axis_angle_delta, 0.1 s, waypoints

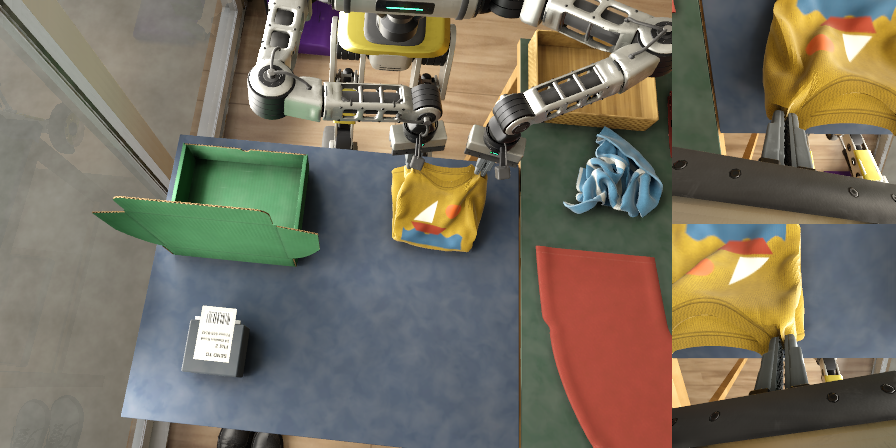R 363 51 133, 13 3 -99, 19 -98 0, 4. L 368 207 134, 12 -3 -99, -22 -97 0, 3. Base. Camera 855 -78 1220, -29 -3 -96, -8 100 0

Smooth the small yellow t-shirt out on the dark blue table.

right position: 2.1 0.0 2.5; rotation: -0.05 0.24 -0.97 3.5; gripper: 0.6
left position: 2.1 0.0 2.4; rotation: 0.08 0.30 0.95 3.3; gripper: 0.0
base: 0.0 0.0 0.0
